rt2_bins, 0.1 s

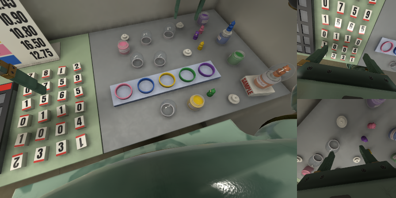R 646 -322 903, 0 1 -100, -37 -93 -1, 78. L 389 254 963, 1 0 -100, 1 -100 0, 110. Base. Camera 195 -17 1191, 38 -11 -92, -29 -96 0

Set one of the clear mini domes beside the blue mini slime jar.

0 131 136 127 129 127 163 75 128 128 128 128 128 128 0 128 128 128
